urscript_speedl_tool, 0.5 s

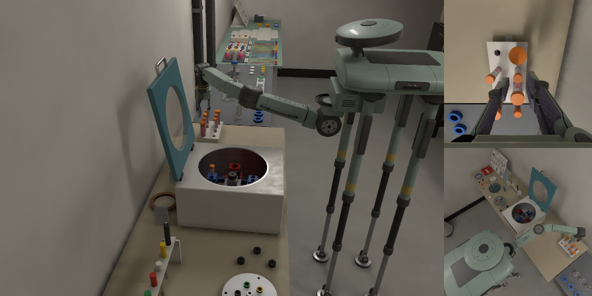R -103 885 1833, 0 100 0, -99 0 13, 33. Base. Camera 1036, 0 52 86, 100 0 0

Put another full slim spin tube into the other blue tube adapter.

speedl(in_tool([0.000, 0.000, 0.042, 0.00, 0.00, 0.00]), a=5)
rq_move(184)
set_base([0.000, 0.000, 0.000])
